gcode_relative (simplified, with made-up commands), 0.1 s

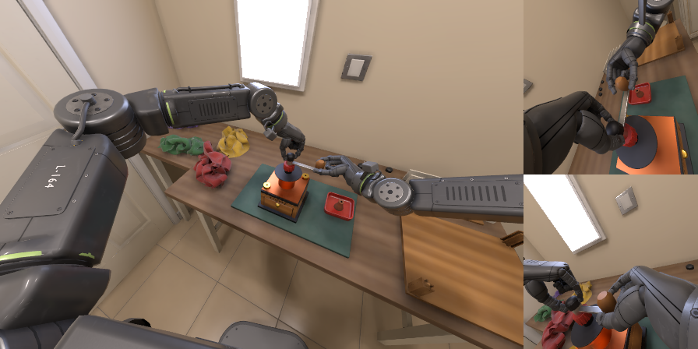R 545 -84 228, 22 91 -36, 97 -24 0, 18, tips 13 18 104, 13 61 105, 5 36 62, -8 34 56, -18 33 50. L 566 0 236, 0 0 -100, -41 91 0, 12, tips 14 -21 105, 12 -54 106, 6 -37 54, -8 -34 48, -18 -34 43. Base. Camera 136 14 576, 70 13 -70, 18 -98 0

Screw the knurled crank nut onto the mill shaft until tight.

T1 G91 G1 X0.0 Y0.0 Z0.0 A0.0 B0.0 C0.0 S17.6
T2 G91 G1 X0.0 Y0.0 Z0.0 A0.4 B-0.1 C2.6 S12.2
T2 M100 (thumb) 0.0 1.2 1.0
T2 M100 (index) 0.0 -2.1 0.0
